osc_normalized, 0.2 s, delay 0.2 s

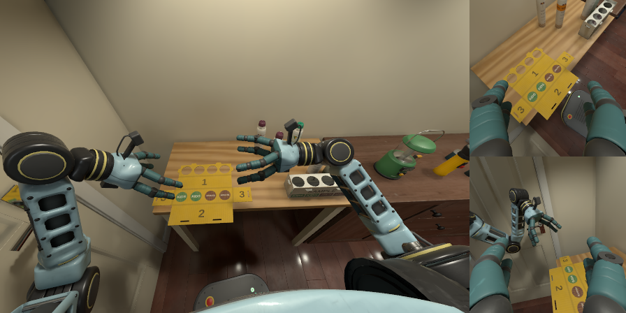R 384 -90 322, 21 98 -7, 95 -22 -22, 112, tips 19 -66 131, 19 66 131, -19 66 131, -19 -66 131. L 416 126 263, 31 -53 -79, -86 -50 0, 112, tips 19 66 131, 19 -66 131, -19 -66 131, -19 66 131. Base. Head -12 48. Camera 130 -17 618, 65 -14 -74, -21 -98 0

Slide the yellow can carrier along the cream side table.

[0.194, -0.058, -0.161, -0.209, 0.063, -0.050, -0.61, 0.000, 0.030, -0.001, 0.000, -0.022, -0.002, 0.000, -0.022, -0.002, 0.000, 0.022, -0.002, 0.189, -0.087, -0.189, 0.017, 0.040, 0.202, -0.61, 0.000, -0.008, 0.001, 0.000, 0.022, 0.009, 0.000, 0.022, 0.009, 0.000, -0.022, 0.009, 0.000, 0.000, 0.000, 0.000, 0.000]
